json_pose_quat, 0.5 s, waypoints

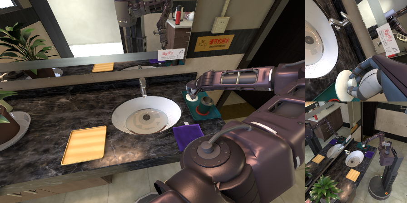R 300 -553 185, -9 -29 -95, 95 -32 1, 13, tips 12 24 104, 21 49 105, 5 50 105, -9 36 47, -18 35 43. Base. Head -44 46. Camera 106 -60 637, 49 -48 -72, -70 -71 0
{"arm": {"position": [0.300, -0.553, 0.185], "rotation": [0.095, 0.803, 0.576, -0.123], "gripper": 0.013, "thumb": [0.012, 0.024, 0.104], "index": [0.021, 0.049, 0.105], "middle": [0.005, 0.050, 0.105], "ring": [-0.009, 0.036, 0.047], "little": [-0.018, 0.035, 0.043]}, "base": [0.000, 0.000, 0.000], "head": [-0.776, 0.808]}

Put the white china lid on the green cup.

{"arm": {"position": [0.244, -0.655, 0.170], "rotation": [0.083, 0.866, 0.475, -0.132], "gripper": 0.000, "thumb": [0.014, 0.039, 0.100], "index": [0.019, 0.040, 0.102], "middle": [0.005, 0.044, 0.102]}, "head": [-0.774, 0.808]}
